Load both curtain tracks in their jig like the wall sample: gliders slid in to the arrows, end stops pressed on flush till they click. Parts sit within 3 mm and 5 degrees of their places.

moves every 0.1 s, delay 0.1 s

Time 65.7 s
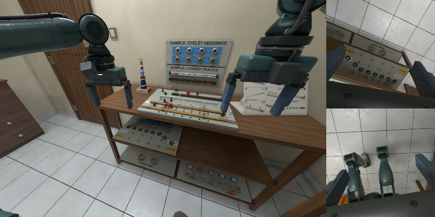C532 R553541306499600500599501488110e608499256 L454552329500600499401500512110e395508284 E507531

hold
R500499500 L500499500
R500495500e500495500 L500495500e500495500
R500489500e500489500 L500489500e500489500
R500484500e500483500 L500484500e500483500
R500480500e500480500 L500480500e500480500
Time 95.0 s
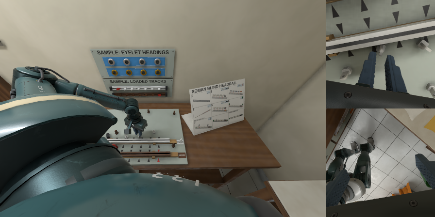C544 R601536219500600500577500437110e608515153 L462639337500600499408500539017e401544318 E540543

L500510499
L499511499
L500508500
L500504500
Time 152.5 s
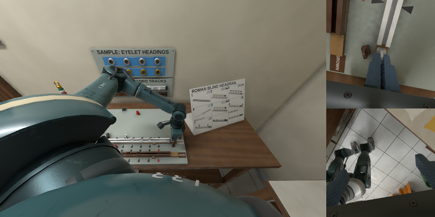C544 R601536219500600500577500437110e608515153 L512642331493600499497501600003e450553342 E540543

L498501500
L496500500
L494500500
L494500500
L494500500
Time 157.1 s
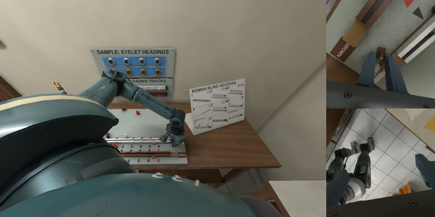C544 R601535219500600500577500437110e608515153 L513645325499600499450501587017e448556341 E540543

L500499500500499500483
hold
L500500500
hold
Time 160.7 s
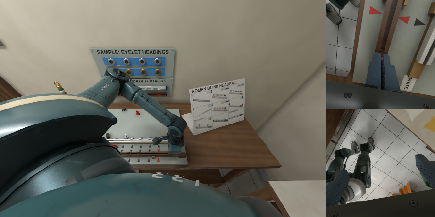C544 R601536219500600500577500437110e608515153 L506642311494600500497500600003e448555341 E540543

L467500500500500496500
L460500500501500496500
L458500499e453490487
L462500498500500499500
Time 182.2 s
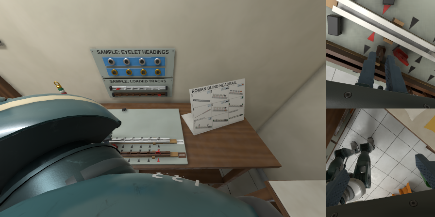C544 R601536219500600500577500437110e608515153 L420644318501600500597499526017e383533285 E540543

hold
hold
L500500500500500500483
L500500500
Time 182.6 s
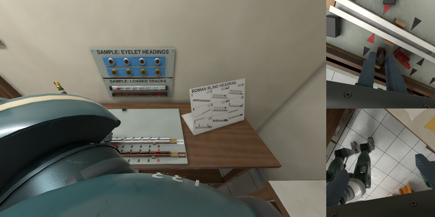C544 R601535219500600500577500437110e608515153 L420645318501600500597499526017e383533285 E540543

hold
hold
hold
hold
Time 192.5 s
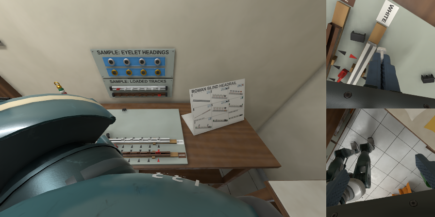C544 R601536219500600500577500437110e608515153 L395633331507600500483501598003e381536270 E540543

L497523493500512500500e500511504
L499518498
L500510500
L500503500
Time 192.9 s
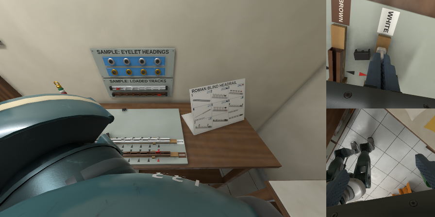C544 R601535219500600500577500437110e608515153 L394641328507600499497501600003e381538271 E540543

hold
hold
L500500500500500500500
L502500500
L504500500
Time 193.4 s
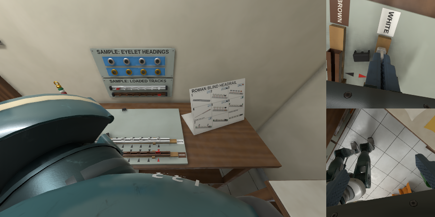C544 R601535219500600500577500437110e608515153 L394641328507600500497500600003e381538271 E540543

L506500500
L506500500
L506500501
L505500501
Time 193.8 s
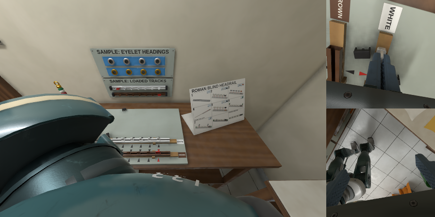C544 R601535219500600500577500437110e608515153 L396641328507600500497501600003e381538272 E540543

L504500500
hold
hold
hold
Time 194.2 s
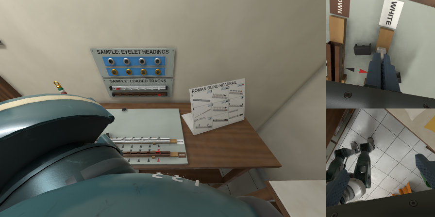C544 R601535219500600500577500437110e608515153 L397641328507600500497501600003e381538273 E540543

L506500501
L514500501500500501500
L525500501500500503500
L533500500500500504500e502500515
L540500500500500503500e503504518
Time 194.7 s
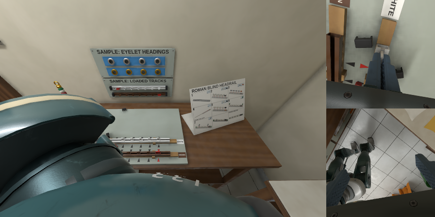C544 R601535219500600500577500437110e608515153 L405641329504600500497501600003e381538277 E540543

L542500501501500502500e504504521
L538500501e505506521
L532500500e504505517
L523500500e504505514
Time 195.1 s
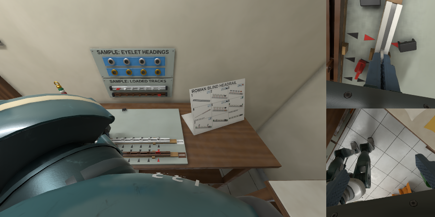C544 R601536219500600500577500437110e608515153 L420642329501600500497500600003e382539283 E540543

L515500500e503503510
L507500500e502502505
hold
L500500500
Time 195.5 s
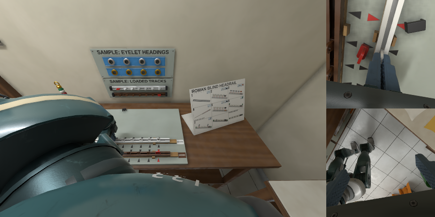C544 R601536219500600500577500437110e608515153 L427642329501600500497500600003e384541288 E540543

L500500500
L500500500500500500511
hold
hold
hold
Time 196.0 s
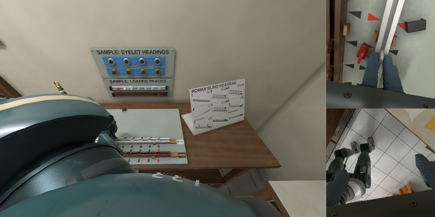C544 R601536219500600500577500437110e608515153 L427642329501600500497500600014e384541288 E540543

hold
hold
L500491500
L501483498500502500500
L503483489500511501500
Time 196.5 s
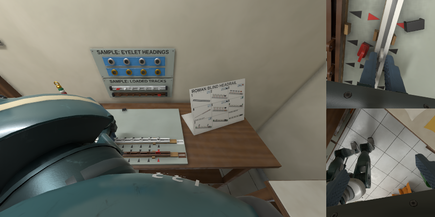C544 R601536219500600500577500437110e608515153 L427638329501600500498500600014e383540285 E540543

L504488482499518501500e496494486
L504495482499517501500
L504501486500511500500
L503503492500505500500
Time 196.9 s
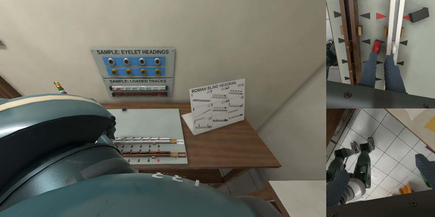C544 R601536219500600500577500437110e608515153 L429635322500600500520500598014e382538282 E540543

L501501497
hold
hold
L500507500
L500513500
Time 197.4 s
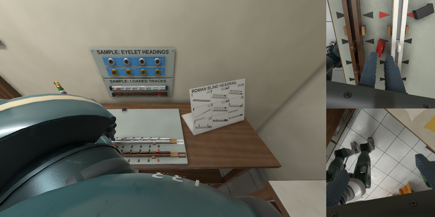C544 R601536219500600500577500437110e608515153 L429636321500600499521500598014e382538282 E540543

L500517500500499500500
L500517500
L500514500
L501510500
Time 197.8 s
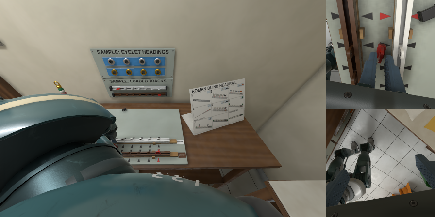C544 R601536219500600500577500437110e608515153 L429643321500600499520501598014e384539288 E540543

L500505500
hold
hold
L500500500500500500486
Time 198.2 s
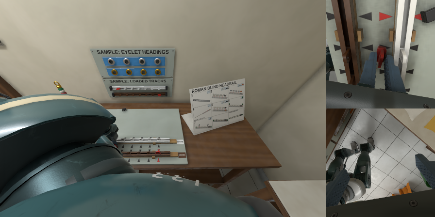C544 R601536219500600500577500437110e608515153 L429645321500600499520501598014e384539289 E540543

hold
hold
hold
hold
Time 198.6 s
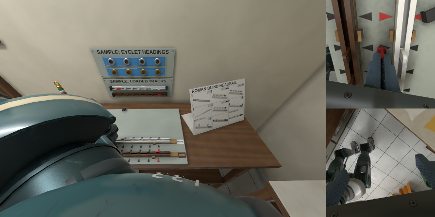C544 R601536219500600500577500437110e608515153 L429645321500600499520501598003e384539289 E540543

hold
L500491500
L499481500
L495470500
L488466501500499499500
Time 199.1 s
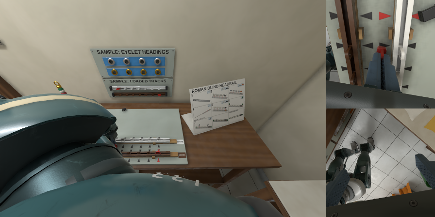C544 R601536219500600500577500437110e608515153 L429639321500600499520501598003e382536283 E540543

L473475505500496498500e494489465
L458489508500493498500e497493471
L451498511500491498500e498496477
L450501511500490498500e499499483
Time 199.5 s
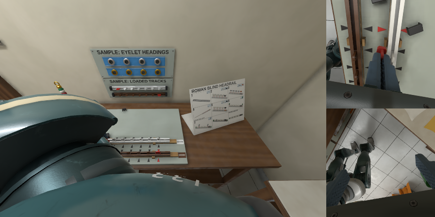C543 R601536219500600500577500437110e608515153 L416631324503600500513500599003e381533271 E540543

L451503510500490498500e499502487
L453507509500491498500e499506493
L465516507500493499500e499510502
L479524505500496500500e500512511
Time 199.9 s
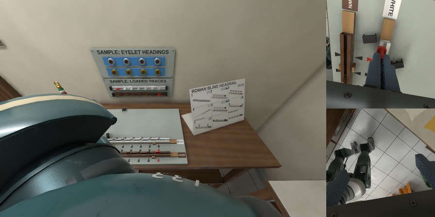C544 R601536219500600500577500437110e608515153 L396633327506600500499500600003e380536268 E540543

L491524503e500510511
L497517501
L500508500
hold
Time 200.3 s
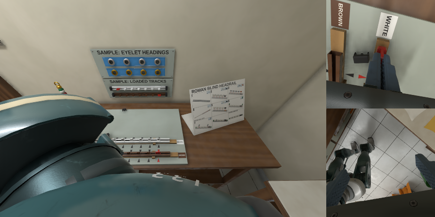C544 R601536219500600500577500437110e608516153 L392642328506600500497500600003e381539271 E540543

hold
hold
L502500500
L504500500
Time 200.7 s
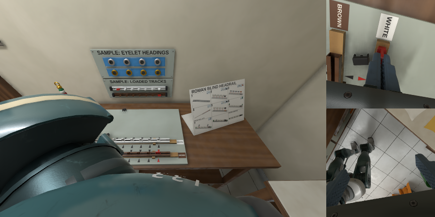C544 R601536219500600500577500437110e608516153 L392642328506600500497500600003e381539271 E540543

L505500501
L505500501
L506500500
L506500500
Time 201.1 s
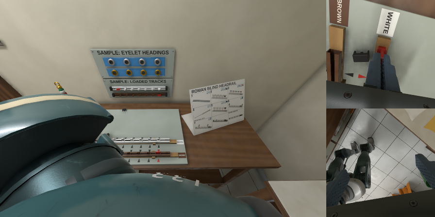C544 R601536219500600500577500437110e608515153 L394642328506600500497500600003e381539272 E540543

L505500500
hold
hold
hold
L505500500
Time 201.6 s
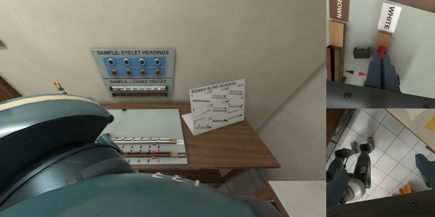C544 R601536219500600500577500437110e608515153 L396642328506600500497500600003e381539272 E540543

L512501500500500501500
L522501500500500502500
L529500500500500502500
L530500501500500502500
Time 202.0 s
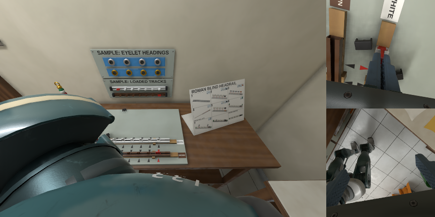C544 R601536219500600500577500437110e608515153 L404643329504600500497500600003e381538276 E540543

L527500501500500502500e502503512
L521500500500500502500e502504510
L514500500e501502506
L507500499e501500504
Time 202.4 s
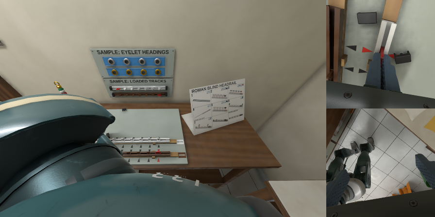C544 R601536219500600500577500437110e608515153 L413642329501600500497500600003e382538280 E540543

L502500500e500502500
Le500500500
hold
hold
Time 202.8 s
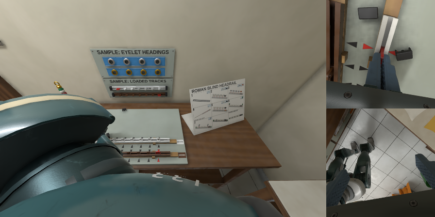C544 R601536219500600500577500437110e608515153 L413642329501600500497500600003e382538281 E540543

L500500500500500500511
hold
hold
hold
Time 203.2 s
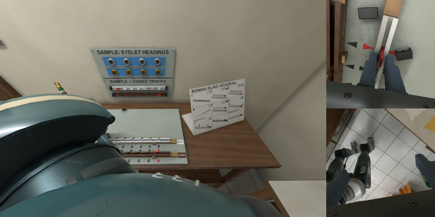C544 R601536219500600500577500437110e608515153 L413642329501600500497500600014e382538281 E540543

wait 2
L499491501
L497482505499498500503
L492482521499492500500e500500501
L487488539500485500500e503507515
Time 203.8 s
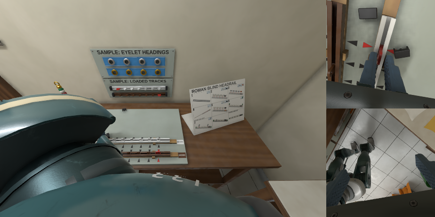C543 R601536219500600500577500437110e608515153 L412637330501600499495501600017e382537280 E540543

L484495546500477500500e505511523
L484498544500470500500e506510525
L485499542500467500500
L485500541500467501500
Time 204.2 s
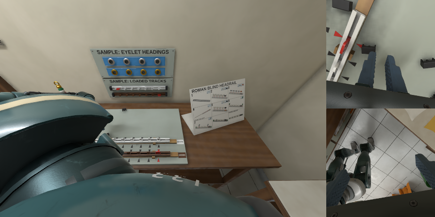C544 R601536219500600500577500437110e608515153 L407635347501600499465501594017e383540287 E540543

L485500541500467501500
L485500541501467500500
L485500541501468500500
L485501541500469500500
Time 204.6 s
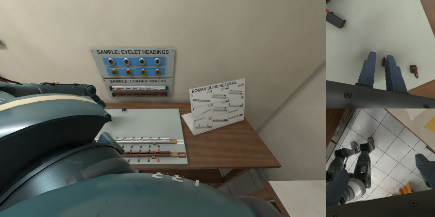C544 R601536219500600500577500437110e608515153 L399635366501600500421501561017e390543304 E540543

L485503541500473500500
L485505540500479501500
L488508530501488501500
L493510518501495501500
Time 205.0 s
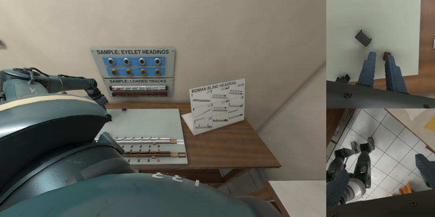C544 R601536219500600500577500437110e608515153 L393636383500600500405501530017e403545320 E540543

L496508507
hold
hold
hold
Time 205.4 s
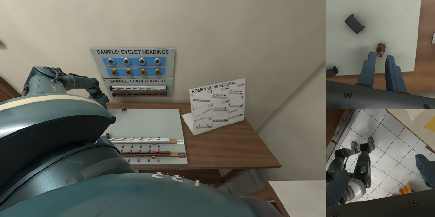C544 R601536219500600500577500437110e608515153 L392639386500600500404500528017e406546323 E540543

L500506500500504500500
L500513501500508500500
L500515501500506500500
L500512500
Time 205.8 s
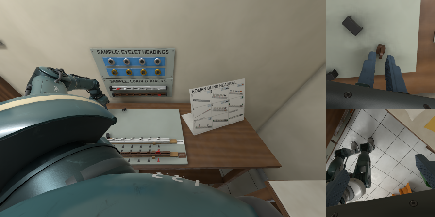C544 R601536219500600500577500437110e608515153 L392642386500600500406500534017e409548325 E540543

L500507500
hold
hold
L500500500500501500483
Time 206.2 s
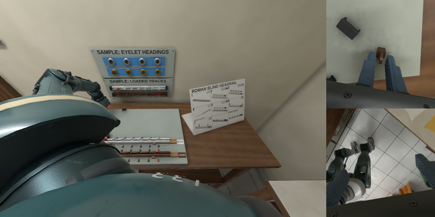C544 R601536219500600500577500437110e608515153 L392645386500600500406500535017e410549326 E540543

hold
hold
hold
hold
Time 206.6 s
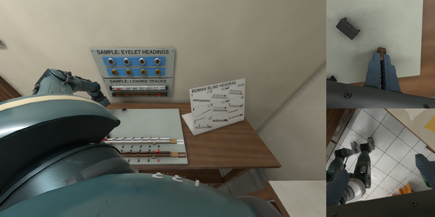C544 R601536219500600500577500437110e608515153 L392645386500600500407500536003e410549326 E540543

hold
L500490500
L500479498
L500469487500503499500
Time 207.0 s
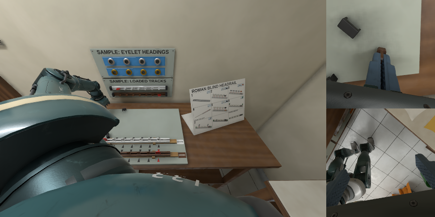C544 R601536219500600500577500437110e608515153 L392641386500600500407500536003e407547323 E540543

L500467474500508499500
Re500500500 L500476461500514499500e460488452
L500489452500520499500
L500496448500525499500
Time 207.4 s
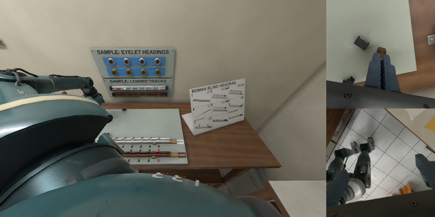C544 R601536219500600500577500437110e608515153 L392631371501600501415501553003e391541304 E540543

L502499447500527499500
L501501446500527499500
L501501447500528498500
L501501447500528498500e489491455
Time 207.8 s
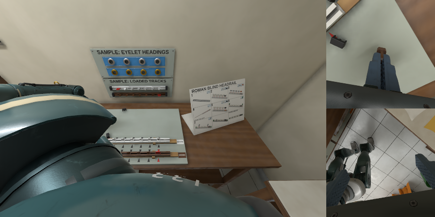C544 R601536219500600500577500437110e608515153 L393631349503600501442501582003e383536285 E540543

L502501447500527498500e492492456
L502501447501527498500e495490455
L501501447501526498500e498488455
L501502447501522499500e501486459
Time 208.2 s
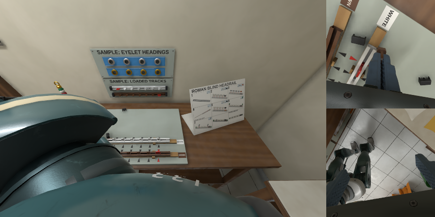C544 R601536219500600500577500437110e608515153 L394631329506600501474501597003e381533270 E540543

L501506450500518499500e504478474
L501516462500511499500e504477497
L501524475500505500500e503485517
L501524488500502500500e501494524
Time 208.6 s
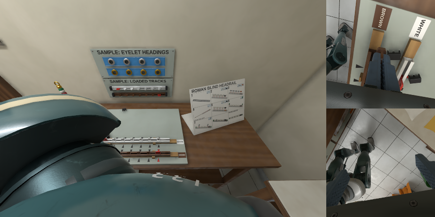C543 R601536220500600500577500437110e608515153 L394635310507600500496500600003e382525260 E540543

L500519496e500501520
L499510500e499503510
L500503500
hold
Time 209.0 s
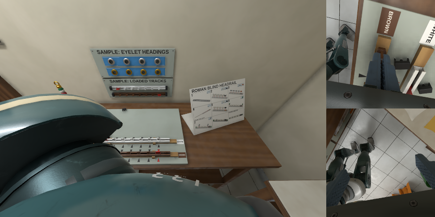C544 R601536220500600500577500437110e608515153 L394642308507600500497500600003e382525267 E540543

hold
hold
L502500500
L505500500
L506500500
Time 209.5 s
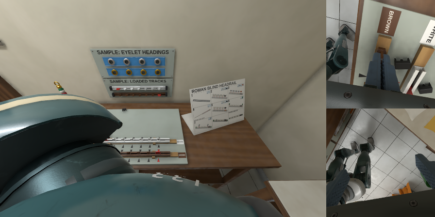C544 R601536219500600500577500437110e608515153 L395642308507600500497500600003e382525268 E540543

L506500501
L506500501
L505500500
L503500500
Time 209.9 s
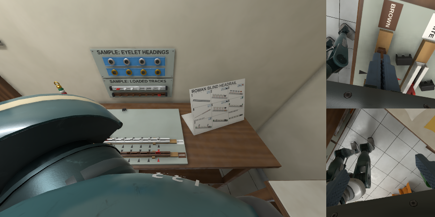C544 R601536219500600500577500437110e608515153 L397642308507600500497500600003e382524268 E540543

hold
hold
hold
L509500500500500501500
L519500500500500502500
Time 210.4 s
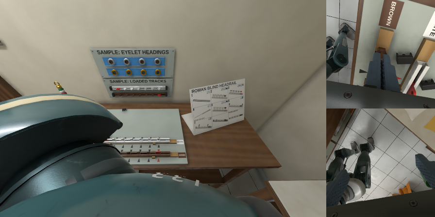C544 R601536219500600500577500437110e608515153 L398642308507600500497500600003e382524269 E540543

L529500501500500503500e500505509
L534500500500500504500e499510509
L530500500500500503500e499511508
L521500500500500502500
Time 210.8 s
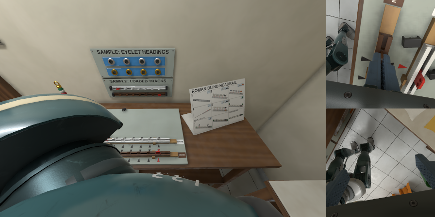C544 R601536219500600500577500437110e608515153 L411642309502600500497500600003e382527273 E540543

L511500500
L504500500
hold
hold
